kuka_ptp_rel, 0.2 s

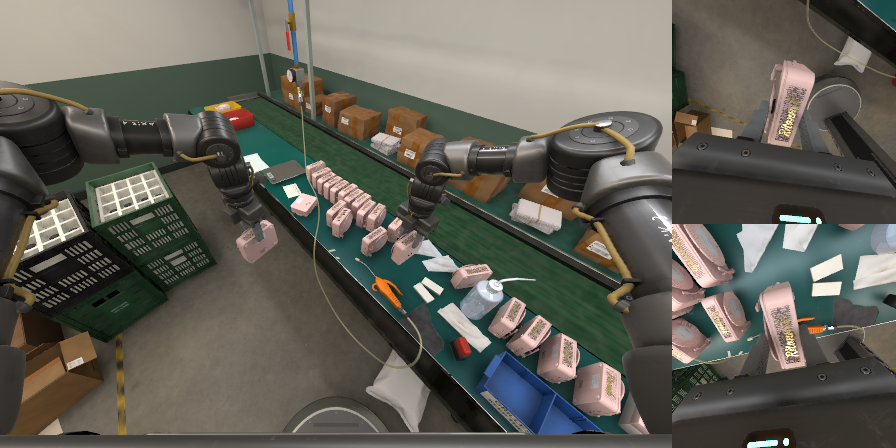R joints 99 22 -121 82 -64 12 23, 593 -233 198, 0 0 -100, -80 -61 0, 41. L joints 106 27 -117 93 -70 14 118, 562 236 265, 0 0 -100, -61 -79 0, 41. Torso joints 797. Base. Head 0 46. Camera 131 0 744, 70 0 -72, 0 -100 0

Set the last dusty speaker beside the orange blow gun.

R: PTP_REL {A1 -0.37, A2 1.05, A3 -1.15, A4 -2.13, A5 0.35, A6 0.58, A7 -3.93}
R: GRIP(35.3)
L: PTP_REL {A1 -0.03, A2 0.01, A3 -0.03, A4 -0.11, A5 0.03, A6 0.03, A7 -0.11}
L: GRIP(35.3)
